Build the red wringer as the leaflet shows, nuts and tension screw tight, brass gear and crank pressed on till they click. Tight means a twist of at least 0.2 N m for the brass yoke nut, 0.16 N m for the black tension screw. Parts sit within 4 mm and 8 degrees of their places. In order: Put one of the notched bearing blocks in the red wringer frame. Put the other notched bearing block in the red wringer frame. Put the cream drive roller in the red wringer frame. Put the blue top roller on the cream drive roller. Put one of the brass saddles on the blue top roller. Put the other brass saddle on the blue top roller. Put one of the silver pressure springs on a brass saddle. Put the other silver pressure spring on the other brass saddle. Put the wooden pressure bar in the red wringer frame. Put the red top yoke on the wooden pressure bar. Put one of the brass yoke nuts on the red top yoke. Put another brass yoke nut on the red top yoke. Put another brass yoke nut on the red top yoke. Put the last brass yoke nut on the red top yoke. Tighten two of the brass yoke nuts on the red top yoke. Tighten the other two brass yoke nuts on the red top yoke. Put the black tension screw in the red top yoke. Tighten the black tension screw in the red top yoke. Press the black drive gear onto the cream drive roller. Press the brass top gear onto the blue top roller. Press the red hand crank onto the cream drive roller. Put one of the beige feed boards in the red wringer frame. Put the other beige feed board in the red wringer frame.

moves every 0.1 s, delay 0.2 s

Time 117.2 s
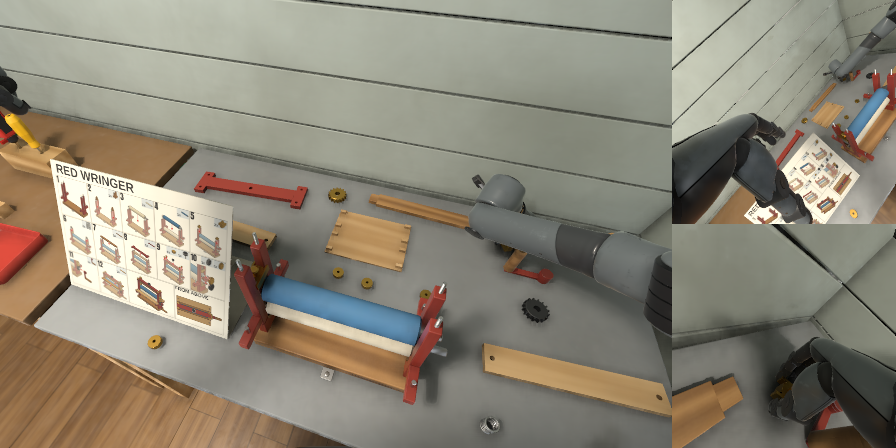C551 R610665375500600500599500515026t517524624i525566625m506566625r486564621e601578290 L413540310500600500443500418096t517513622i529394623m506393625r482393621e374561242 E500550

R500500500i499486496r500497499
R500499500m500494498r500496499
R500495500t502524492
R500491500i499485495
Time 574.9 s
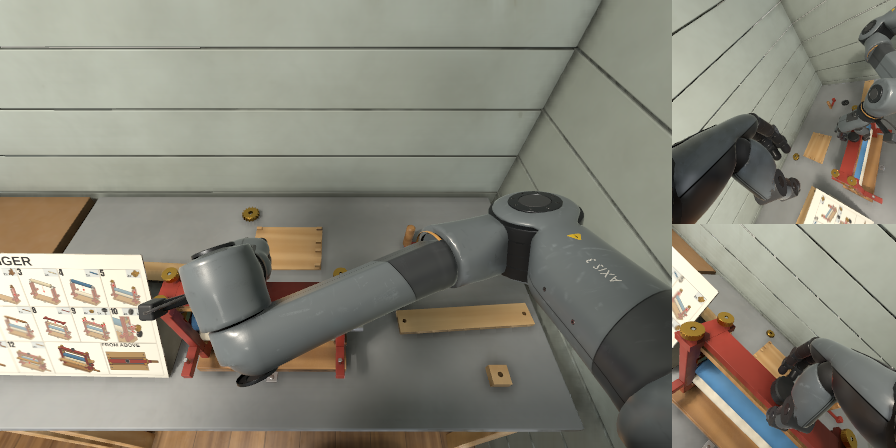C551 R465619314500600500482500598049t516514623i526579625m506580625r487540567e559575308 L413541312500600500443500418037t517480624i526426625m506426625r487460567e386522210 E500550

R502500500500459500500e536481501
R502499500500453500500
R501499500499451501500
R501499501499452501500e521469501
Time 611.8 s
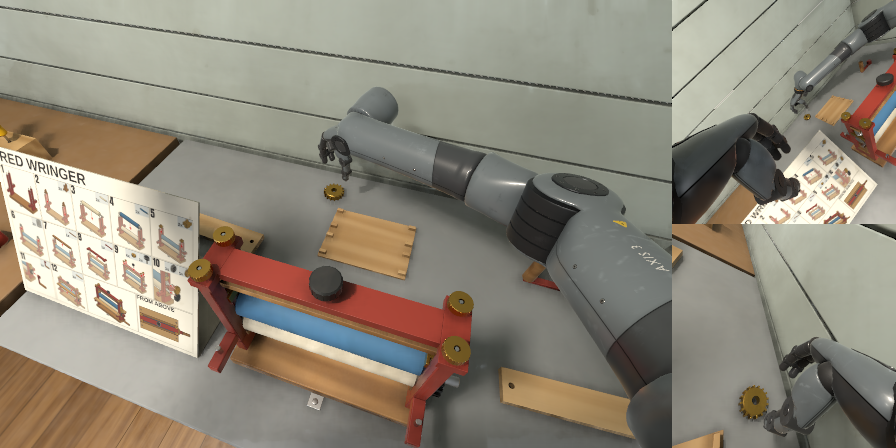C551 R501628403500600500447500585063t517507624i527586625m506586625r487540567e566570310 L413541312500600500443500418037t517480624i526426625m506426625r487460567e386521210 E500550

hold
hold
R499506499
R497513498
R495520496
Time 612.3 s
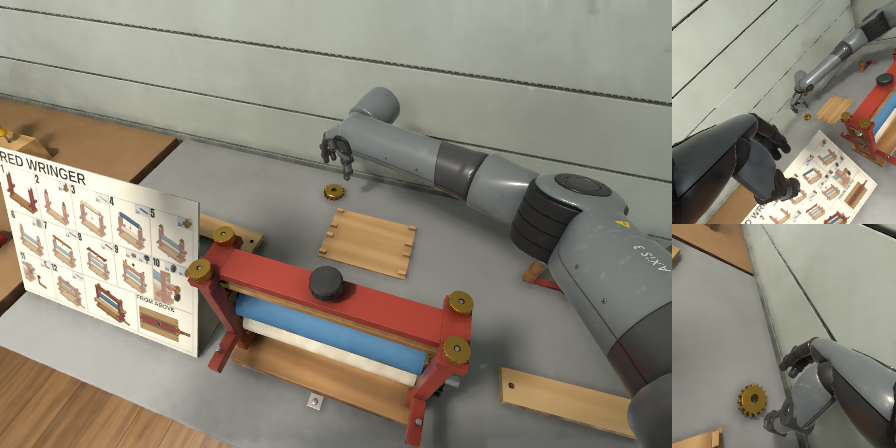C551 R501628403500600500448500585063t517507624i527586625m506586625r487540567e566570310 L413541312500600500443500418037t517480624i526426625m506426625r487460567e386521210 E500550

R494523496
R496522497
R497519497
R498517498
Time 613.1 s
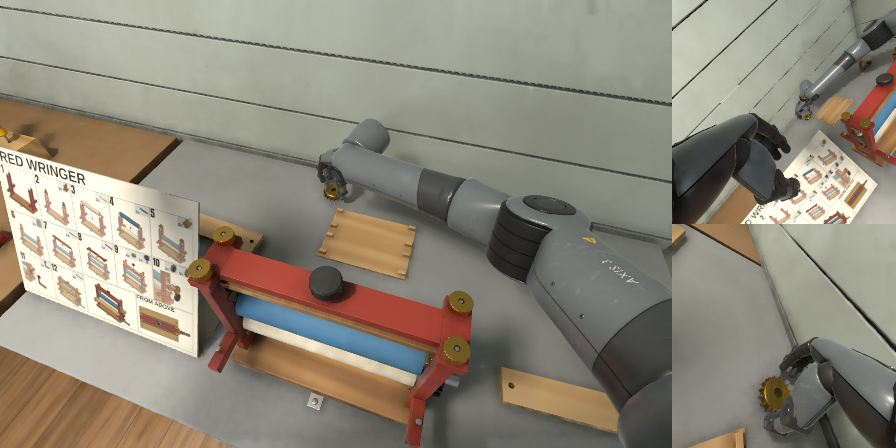C551 R498645401500600500448500585063t517507624i527586625m506586625r487540567e559577308 L413541312500600500443500418037t517480624i526426625m506426625r487460567e386521210 E500550

hold
hold
Rt500503500i500497500m500497500
Rt500508500i499492500m500491500
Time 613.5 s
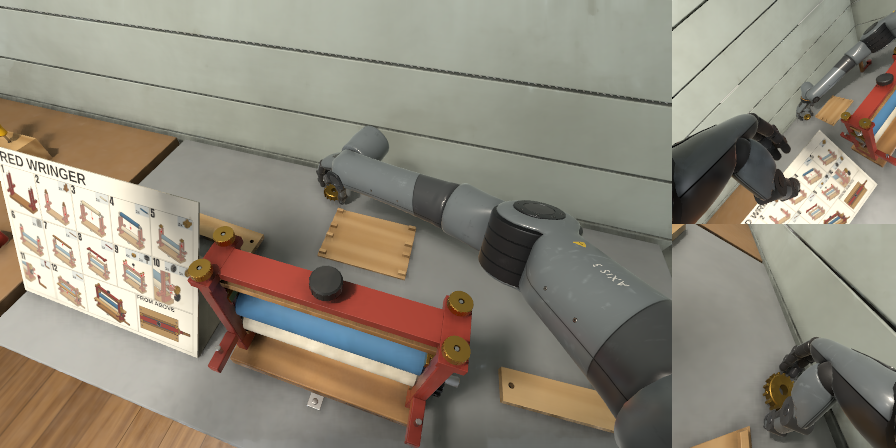C551 R498647401500600500448500585063t517507624i527586625m506586625r487540567e558578307 L413541312500600500443500418037t517480624i526426625m506426625r487460567e386521210 E500550

Rt500512500i499488500m500488500
Rt500511500i499488500m500488500
R501501500t500510500i499488500m500488500
Rt500509500i499488500m500488500
Rt501504499i500497499m500497499
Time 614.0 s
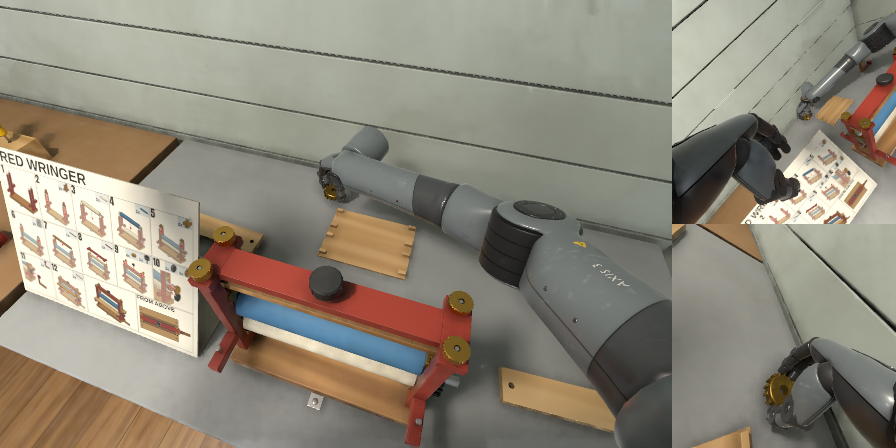C551 R498647401500600500448500585040t517518624i526574625m506575625r487540567e558578307 L413541312500600500443500418037t517480624i526426625m506426625r487460567e386521210 E500550

Rt502521495i499491497m500492496r500500497
Rt504537488i499485495m500486493
Rt504540485i499482494m500483493r500500497
Rt504541484i498479494m500480493r500500497
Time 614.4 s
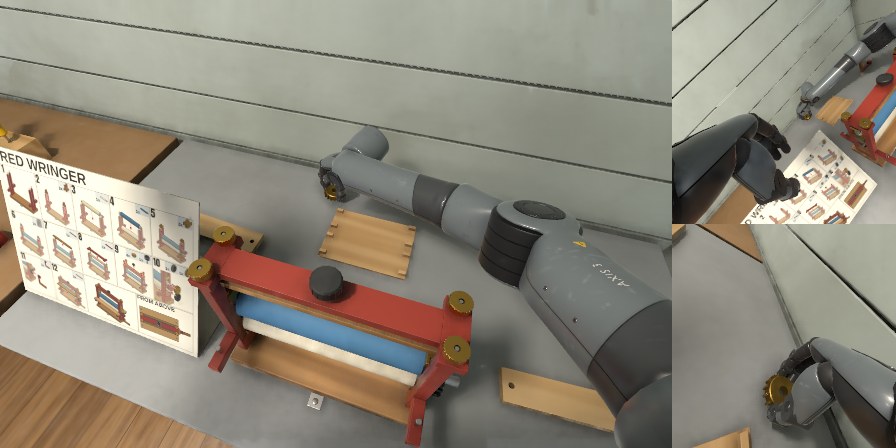C551 R498647402500600500448500585037t517518624i526571625m506572625r487540566e558578307 L413541312500600500443500418037t517480624i526426625m506426625r487460567e386521210 E500550

Rr500500497
R500500500m500479492r500500497
R500496500r500500497
R500491500
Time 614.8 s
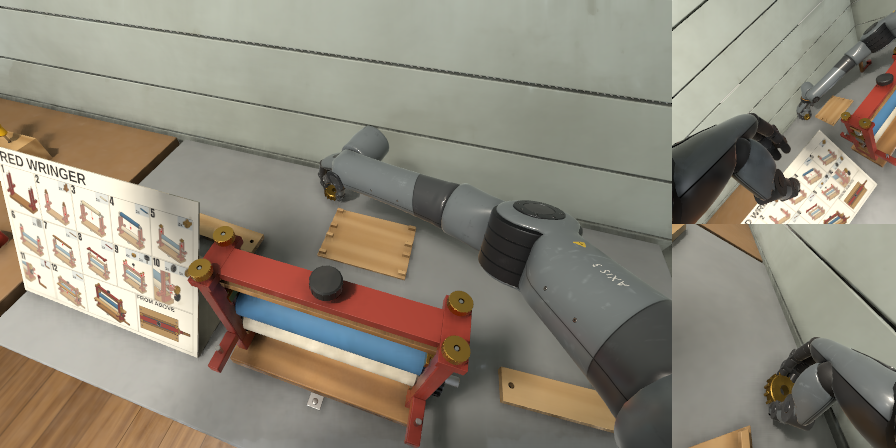C551 R498647401500600500448500585034t516521623i526571624m506572625r487540562e558578307 L413541312500600500443500418037t517480624i526426625m506426625r487460567e386521210 E500550

R500486501t505539485r500501497
R500483501
R500481500
R500481500r500501499
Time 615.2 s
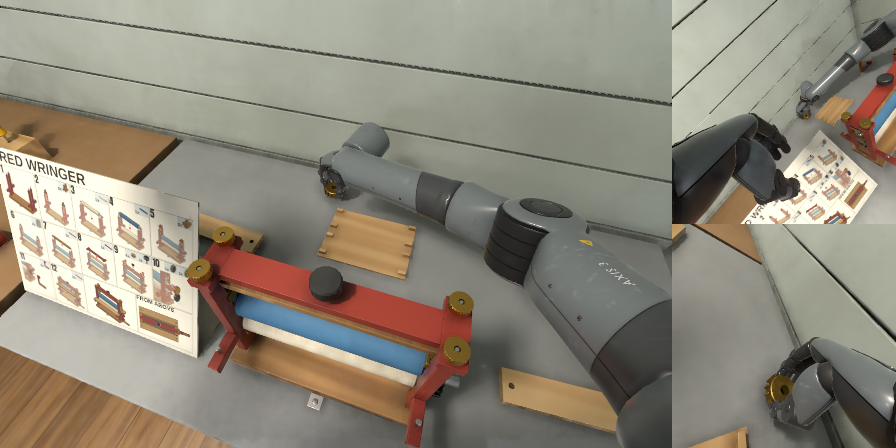C551 R498644401500600500448500585034t516521623i526571625m506572625r487541559e560577307 L413541312500600500443500418037t517480624i526426625m506426625r487460567e386521210 E500550

R500483500e507490503
R499487500
R500492500
hold
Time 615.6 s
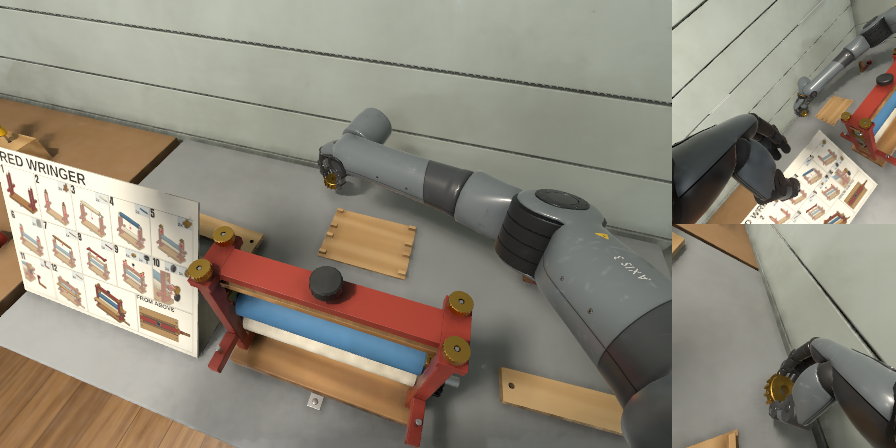C551 R498636401500600500448500585034t516521623i526571625m506572625r487542557e563573309 L413541312500600500443500418037t517480624i526426625m506426625r487460567e386521210 E500550

hold
hold
R502499495499500503500
R504497490499501505500
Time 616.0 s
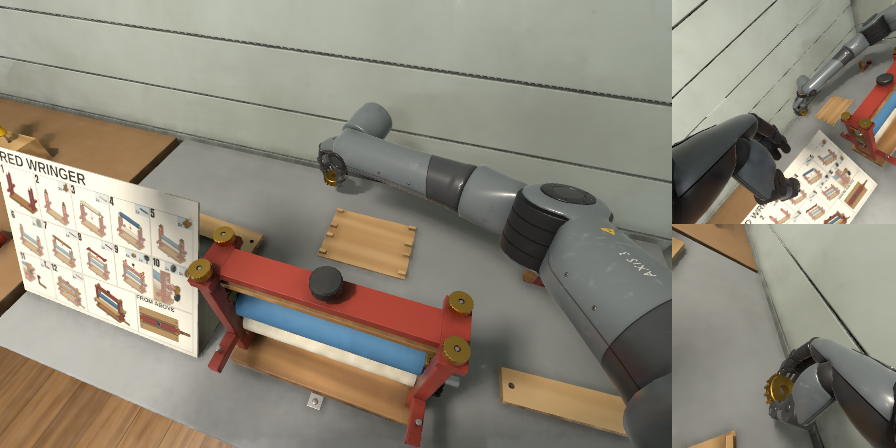C551 R498635401500600500448500585034t516521623i526571625m506572625r487542557e564573309 L413541312500600500443500418037t517480624i526426625m506426625r487460567e386521210 E500550

R507495485498501508500
R508493481498502511500
R510493476497503514500
R511491472497502516500
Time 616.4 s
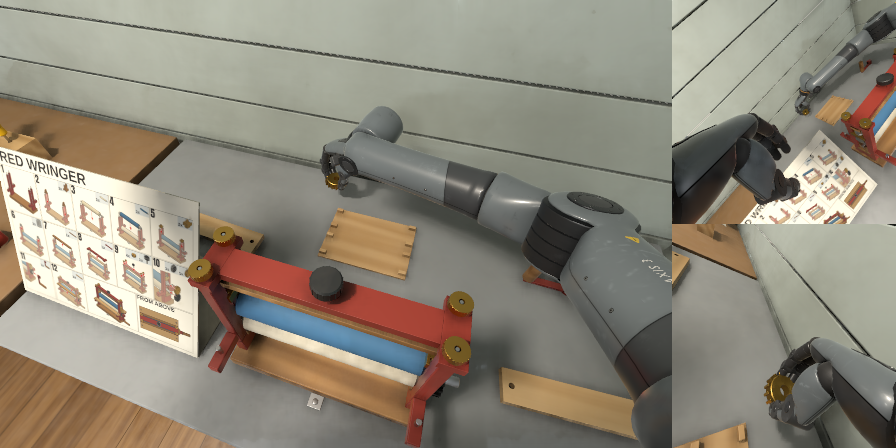C551 R500634396491600498449497586034t516521623i526571625m506572625r487542557e571574307 L413541312500600500443500418037t517480624i526426625m506426625r487460567e386521210 E500550

R513491470496502517500
R513491469496503518500
R512491469496503518500
R512492469496503518500e532505472
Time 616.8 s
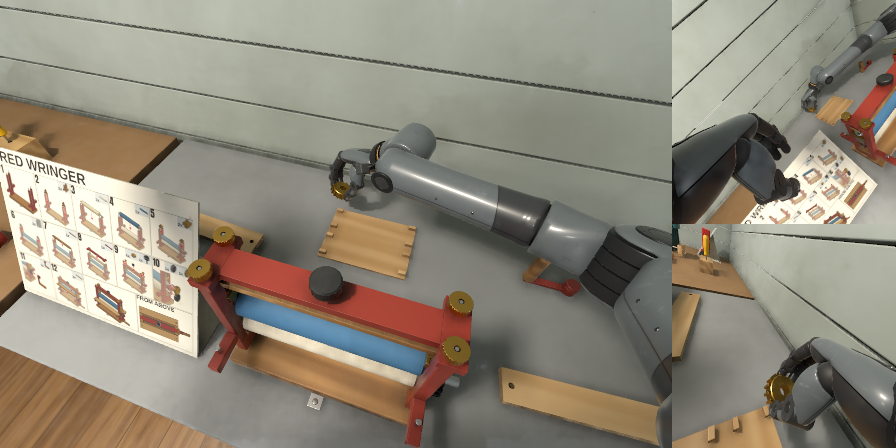C551 R505629382464593494455488589034t516521623i526571625m506572625r487542557e592580295 L413541312500600500443500418037t517480624i526426625m506426625r487460567e386521210 E500550

R512492469496503518500
R512492469496503517500
R512493469496502517500
R511493469496502518500
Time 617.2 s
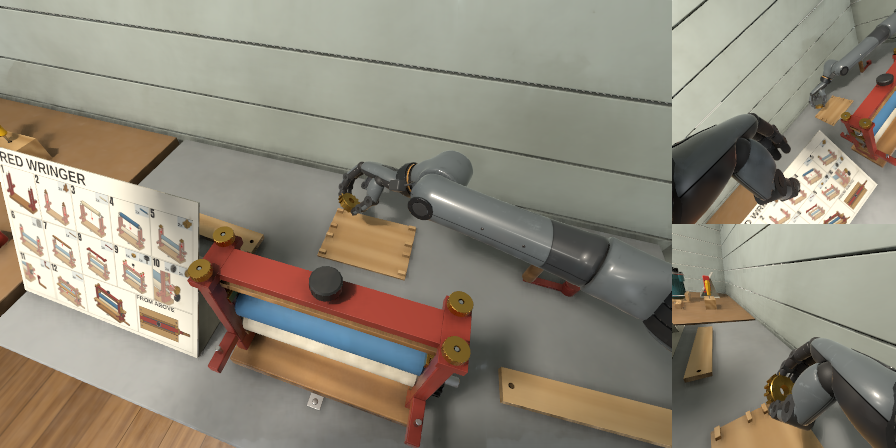C551 R509625368441580492464482591034t516521623i526571625m506572625r487542557e605583282 L413541312500600500443500418037t517480624i526426625m506426625r487460567e386521210 E500550

R511492469496503518500
R512493469496503517500
R511494469496502517500
R510494469496502518500
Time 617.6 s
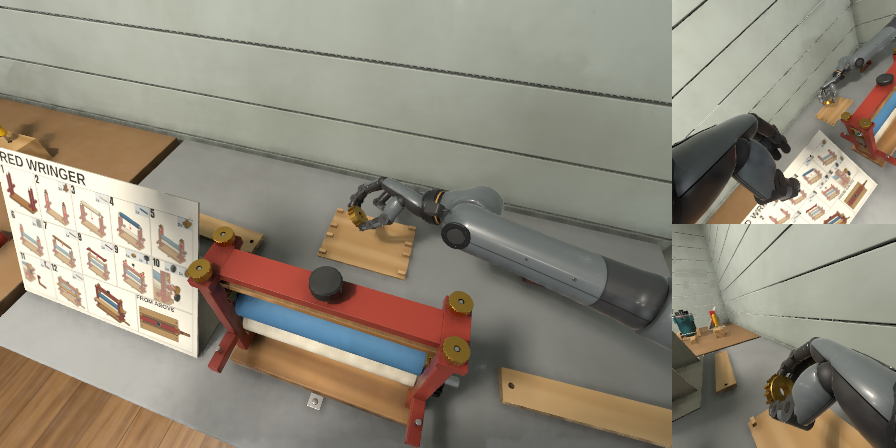C551 R514622355421561491473479594034t516521623i526571625m506572625r487542557e615582269 L413541312500600500443500418037t517480624i526426625m506426625r487460567e386521210 E500550

R510493469496503518500t506539485r500501499
R510493468496503517500
R510493468496502517500
R510493468497502518500
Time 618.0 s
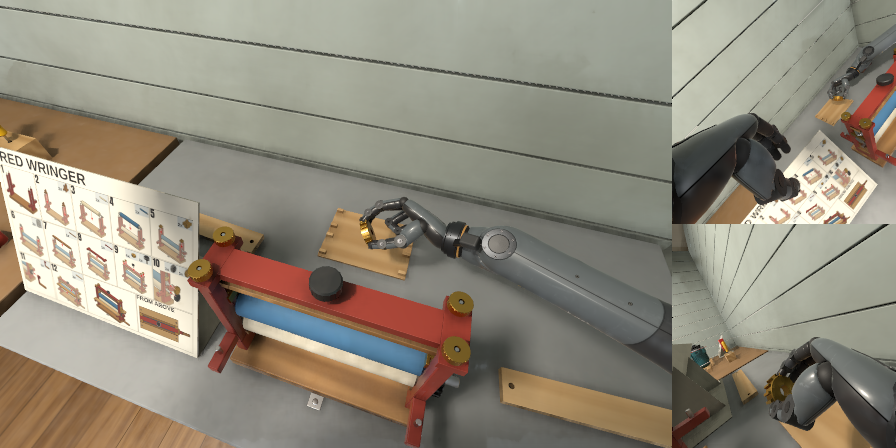C551 R518618341408538492483479596034t516521623i526571625m506572625r486543556e618588250 L413541312500600500443500418037t517480624i526426625m506426625r487460567e386521210 E500550

R510494469497503518500
R509495471496502517500
R508495475497501515500
R507496479498502512500
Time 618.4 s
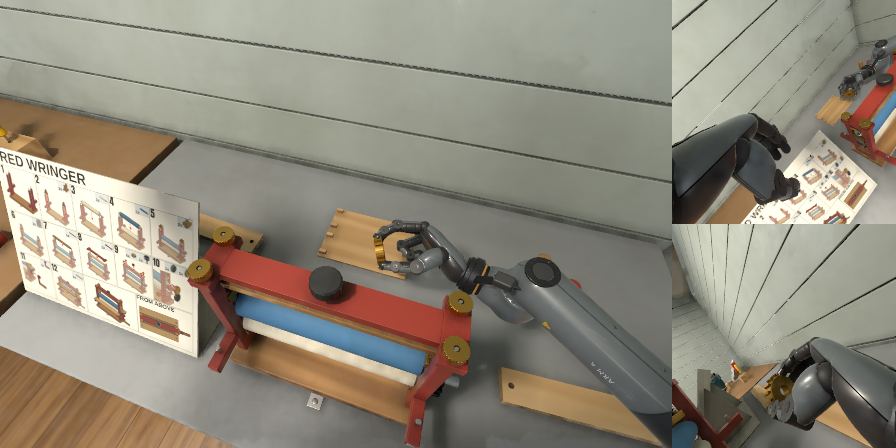C551 R522614329401516495492480598034t516521623i526571625m506572625r486543556e612598232 L413541312500600500443500418037t517480624i526426625m506426625r487460567e386521210 E500550

R504497484498501509500
R503497489499500507500
hold
R500500499
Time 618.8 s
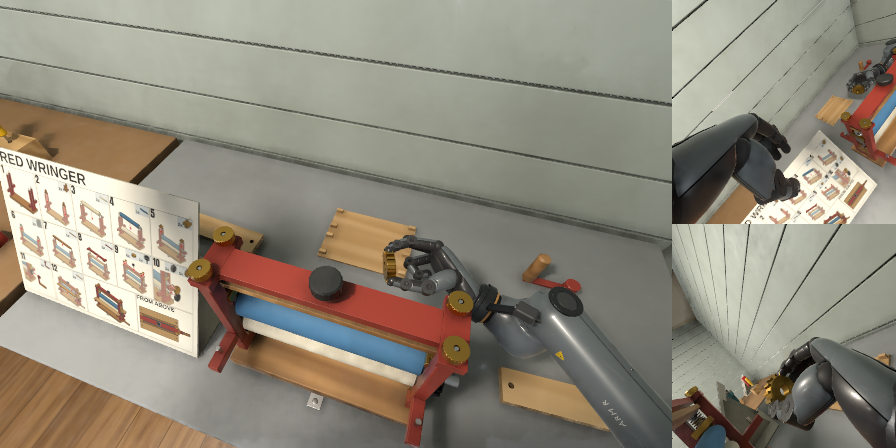C551 R525612321400499497497482598034t516521623i526571625m506572625r486543556e603604216 L413541312500600500443500418037t517480624i526426625m506426625r487460567e386521210 E500550

R500500500
hold
B500500499
B500500490
B500500474
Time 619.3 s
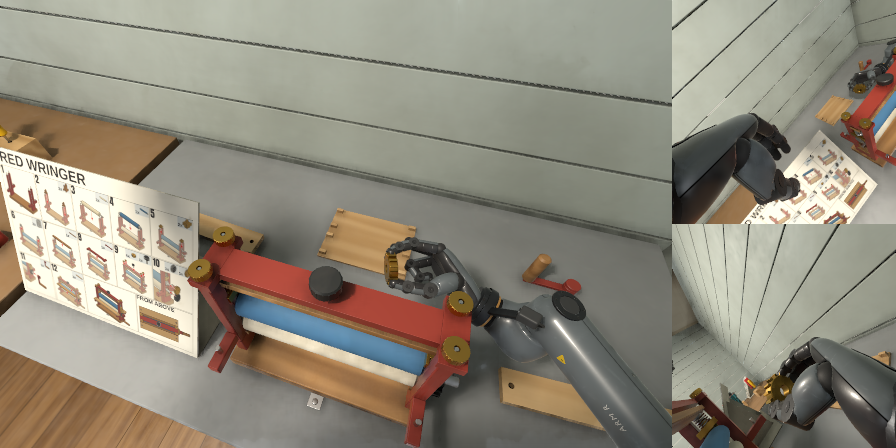C551 R525612320400498497497482598034t516521623i526571625m506572625r486543556e602604216 L413541312500600500443500418037t517480624i526426625m506426625r487460567e386521210 E500550

L501499501 B500500456
R502500500 B500500443
R502500500500501500500 L502500501 B500500437
B500500437
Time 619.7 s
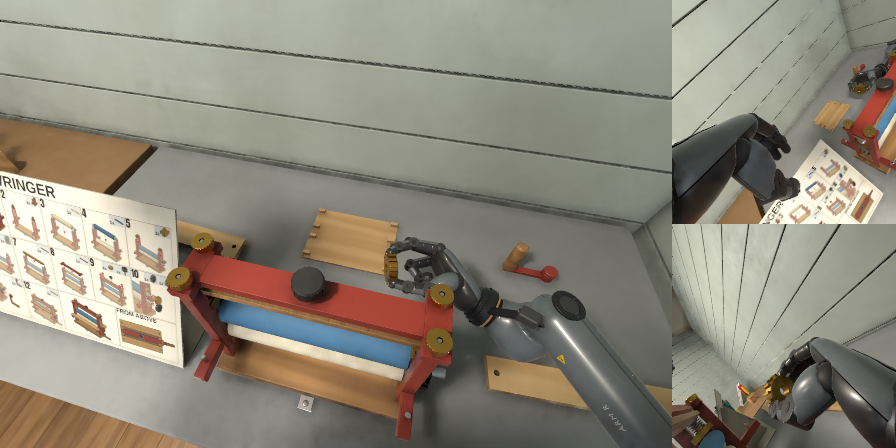C551 R525612320400498497497482598034t516521623i526571625m506572625r486543556e602604216 L413540312500600500443500418037t517480624i526426625m506426625r487460567e386521210 E500550

B500500442
B500500452
B500500467
L499500499 B500500486
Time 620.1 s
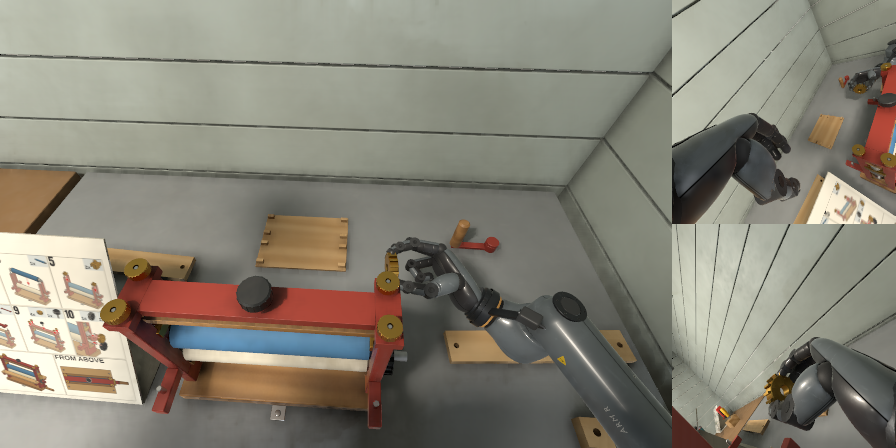C551 R525612320400498497498482598034t516521623i526571625m506572625r486543556e602604215 L413541312500600500443500418037t517480624i526426625m506426625r487460567e386521210 E500550

R498499500 B493500499
B479500503
B464500501
L500497492 B454500500
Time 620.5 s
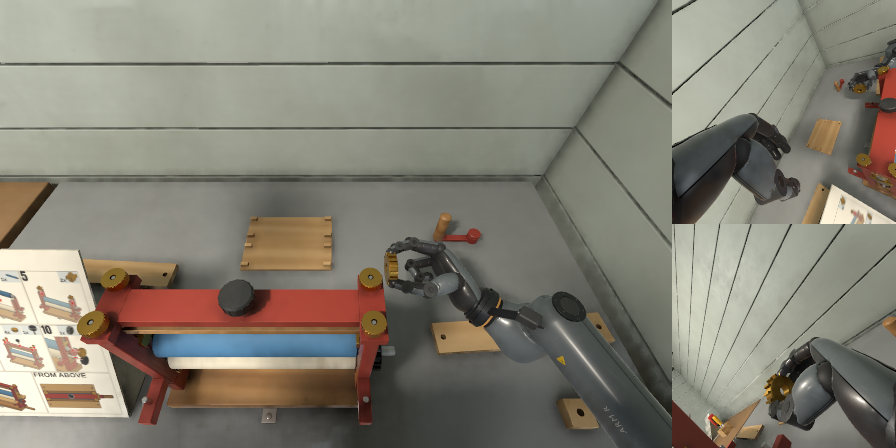C551 R525612320400498497498483599034t516521623i526571625m506572625r486543556e602604213 L413541311500600499443499418037t517480624i526426625m506426625r487460567e386521208 E500550

B450500501
B453500501
B463500500
B479500500
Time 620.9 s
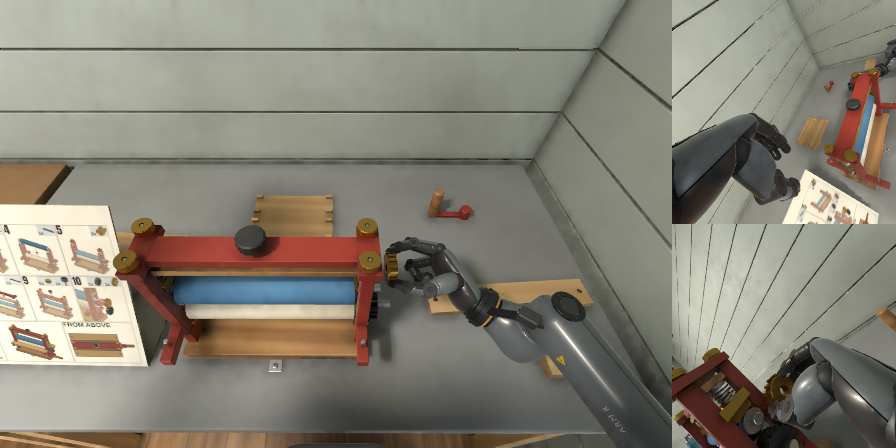C550 R525612321400498497498482598034t516521623i526571625m506572625r486543556e602604217 L413540312500600500443500418037t517480624i526426625m506426625r487460567e386521211 E500550

hold
hold
hold
R500500499500499500500
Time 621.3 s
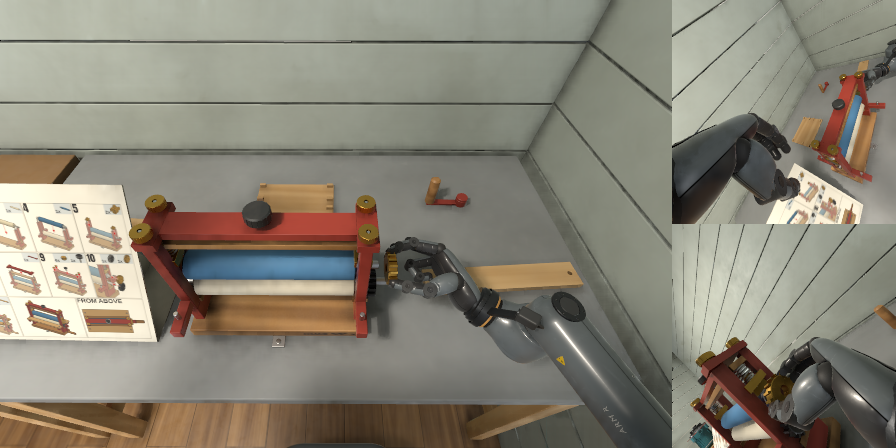C551 R525612320400498498498482598034t516521623i526571625m506572625r486543556e602604215 L413541312500600500443500418037t517480624i526426625m506426625r487460567e386521210 E500550

hold
hold
hold
hold
